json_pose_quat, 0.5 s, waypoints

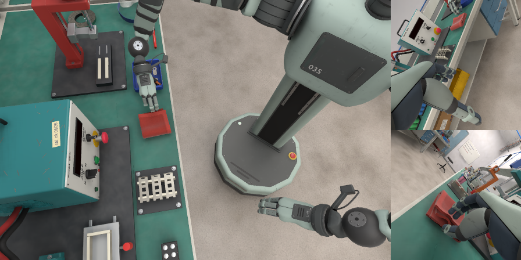R 367 -425 38, 24 27 -93, 63 69 36, 21, tips 13 23 104, 20 56 105, 5 56 105, -8 34 56. L 446 90 121, 0 -1 -100, -26 96 -1, 81, tips 13 10 103, 18 -89 104, 3 -89 105, -11 -90 102. Camera 637 -78 760, -35 -22 -91, -58 81 3
{"right": {"position": [0.367, -0.425, 0.038], "rotation": [0.064, 0.354, 0.917, 0.171], "gripper": 0.021, "thumb": [0.013, 0.023, 0.104], "index": [0.020, 0.056, 0.105], "middle": [0.005, 0.056, 0.105], "ring": [-0.008, 0.034, 0.056]}, "left": {"position": [0.446, 0.090, 0.121], "rotation": [0.001, 0.132, -0.991, 0.004], "gripper": 0.081, "thumb": [0.013, 0.010, 0.103], "index": [0.018, -0.089, 0.104], "middle": [0.003, -0.089, 0.105], "ring": [-0.011, -0.090, 0.102]}}

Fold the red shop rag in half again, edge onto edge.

{"right": {"position": [0.353, -0.442, 0.054], "gripper": 0.020, "thumb": [0.012, 0.022, 0.105]}}
